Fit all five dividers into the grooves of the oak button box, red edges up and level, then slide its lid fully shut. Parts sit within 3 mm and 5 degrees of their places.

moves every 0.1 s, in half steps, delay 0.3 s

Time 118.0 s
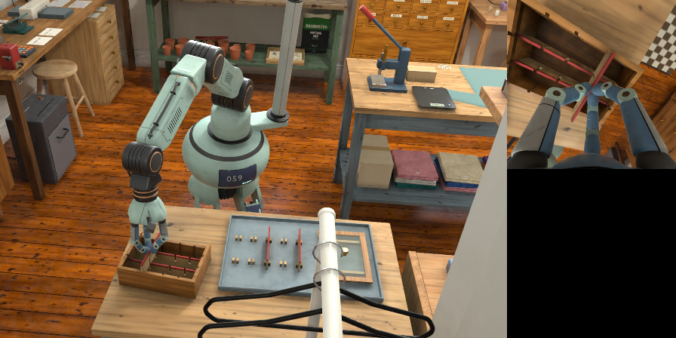C534 R439727489501599485403504522000t500491646i506505644m495506645e468635576

R502512499
R502512499500500500500
R500510500
R500510500
R500512500
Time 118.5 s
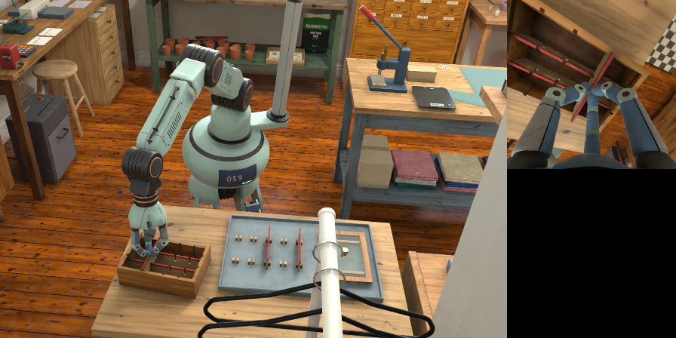C534 R439730489501599485403504522000t500491646i506505644m495506645e467637574

R500512500
R500510500
R500510500
R500510500
R500510500
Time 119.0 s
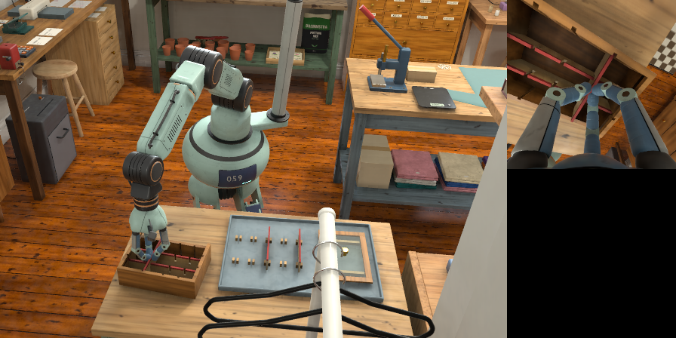C534 R439733489501599485403504522000t500491646i506505644m495506645e467638574

hold
hold
R500500500t500520488
hold
hold
hold
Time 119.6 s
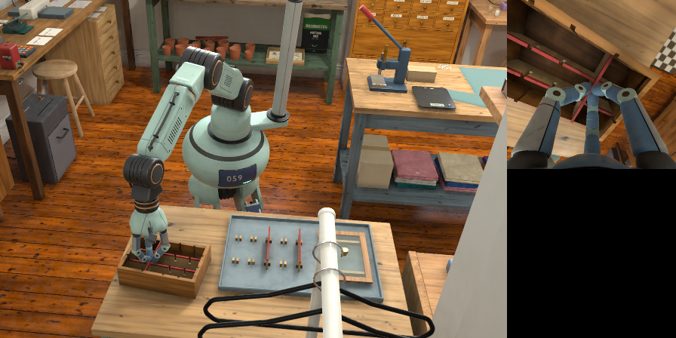C534 R439734489501599485403504522000t500491646i506505644m495505645e467638573

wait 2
R500498500t500511494i489492492m512492492
R500496500t500501499i499499499m501499499
R500492500t500498500i502501500m498501500
R500484500t500496500i503502500m497502500
R500464500t500491499i508504500m492504500
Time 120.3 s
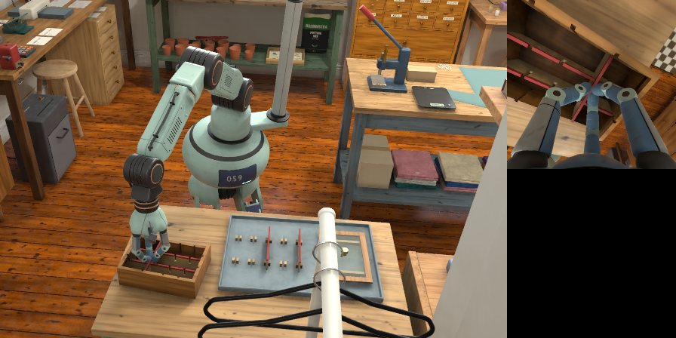C534 R439734489501599485403504522000t500491646i506505644m495506645e467638573

R507448502t500489500i508503501m489504501
R542448509500498500500t500492500i508503501
R580458517501496502500t500497500i505502501
R602476523501494502500i503501501
R613494526501492502500
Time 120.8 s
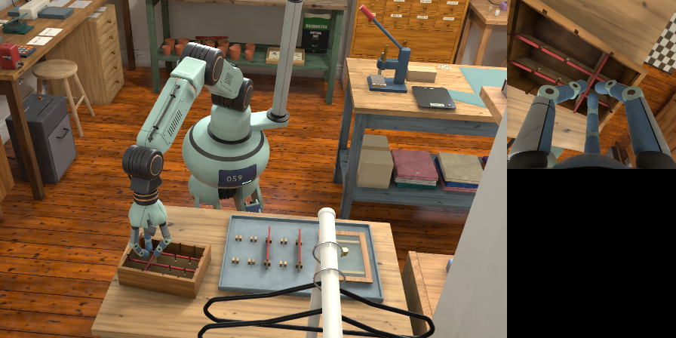C534 R439727490501599485403504522017t500482646i513509645m488509645e468635576

R616502527501492502500m499500501
R616502527501492502500
R616502527501492502500
R618502527501492502500
R615502525500494500500
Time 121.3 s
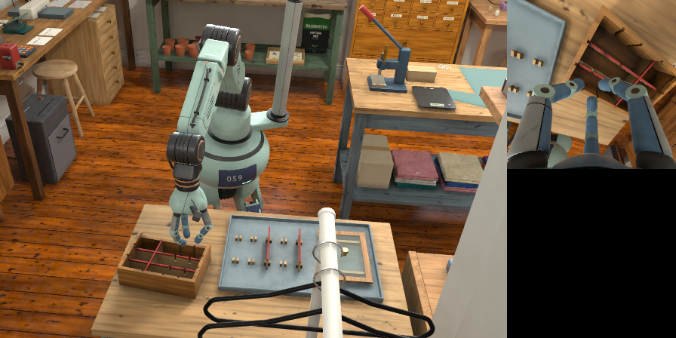C534 R467721495500599485401502517026t500479646i518511646m482511646e482624583

R615504525502494499500t500500501
R609510525502494499500
R598516522500494500500
R567524516500496500500
R538528508
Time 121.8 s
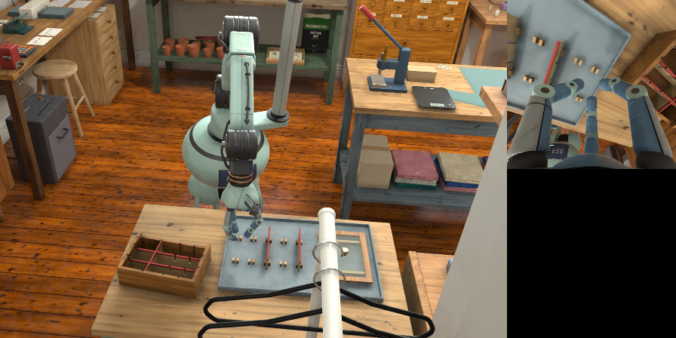C534 R499722502499599485401500510027t500478646i518511646m482511647e495620588

R515520502
hold
hold
hold
R501514502t500506500i497498501m505497500
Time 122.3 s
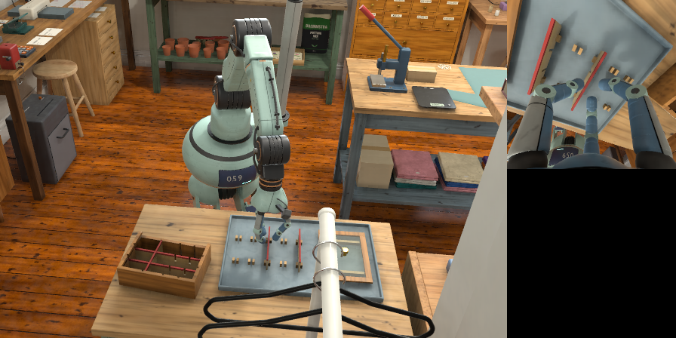C534 R515728505499599485400500507027t500478647i518511646m482511647e501621588

R503530503
R502530501t500506499i496497500m505496499
R501522502t500506499i495497499m505496499
R500514500t500506500i495497500m505497500
R500506500i495497500
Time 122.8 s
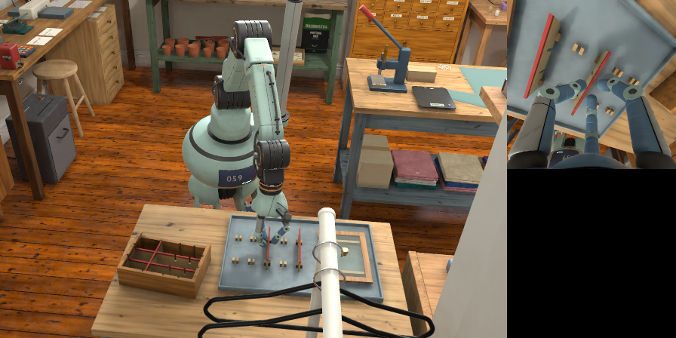C534 R515732506499599485400500507019t500484647i516509647m485509647e501622587

R500502500t500505500i496498500
Rt500499499i495497499m499500499
Rt500499499i495496499m499500499
Ri495496499
Rt500505498i496497498m505497498
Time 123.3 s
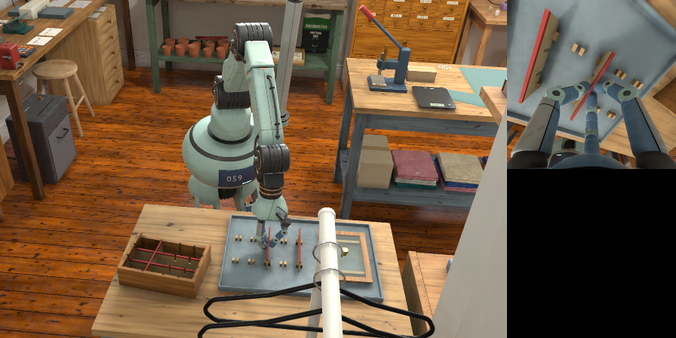C534 R515734506499599485400500507007t500489647i510507647m490507647e502623586

Rt500513494i488492492m514491492
R500498500t500520489i481488484m522487485
R500484500t500521488i479486482m521487484
R500466500
R500442500i480486483m520487484
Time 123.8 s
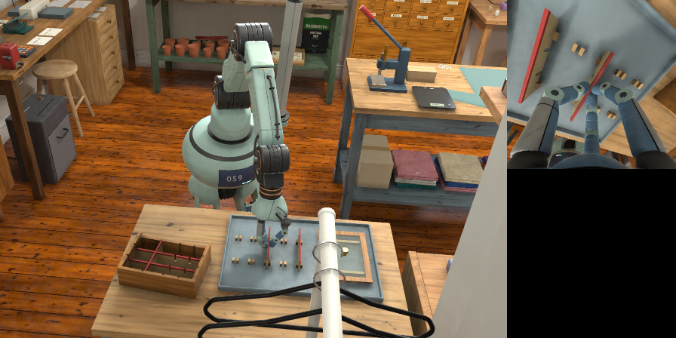C534 R515734506499599485400500507001t500489646i506505646m493505645e502623586

R493424498i480485483
R459426489498502501500
R423446476496506499500
R398470469495508497500
R389492467495508497500
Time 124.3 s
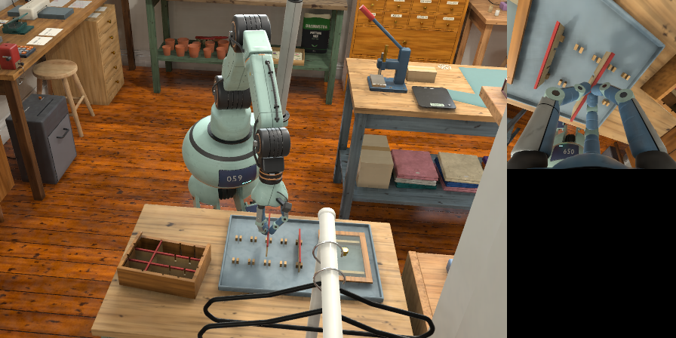C534 R514720506499599485400500507000t500490646i505505645m494505645e500619590

R386500464496508499500
R386502466496508499500
R386502466494508500500
R386500466494508500500i481484483
R393500468496508499500
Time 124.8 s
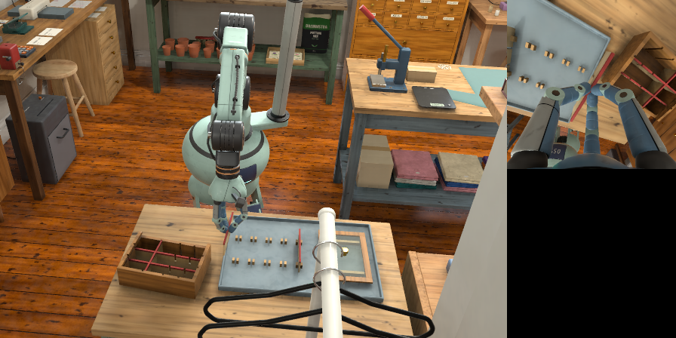C534 R485715497500598480401503514000t500490646i505505645m494505645e490618590

R403504472496506499500
R428510479496504501500
R452514485
R479510493498502501500
R493504498
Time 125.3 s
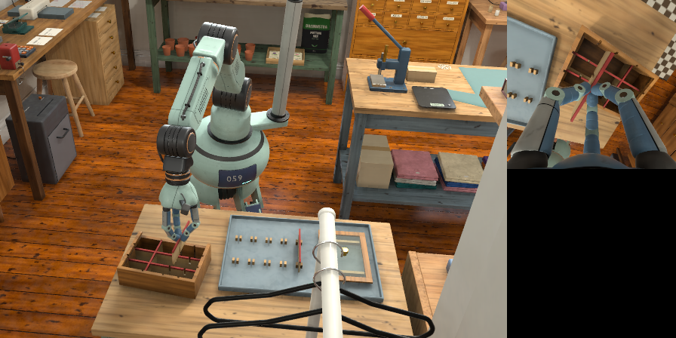C534 R456716489500597476402505521000t500490646i505504645m494505644e478624583

hold
hold
R502512499501500502500
R504524499t499519488i482484484
R504524499499500502500
R500518500
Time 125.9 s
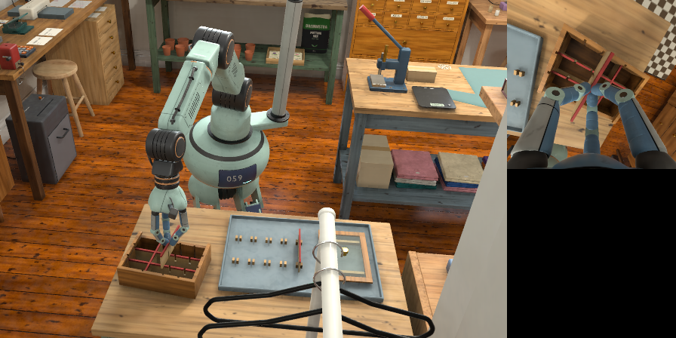C534 R451717488499597475402505522000t500490646i505504645m494505644e475627581

R498510501
R498506501
R500502500
R504502499
R502504499
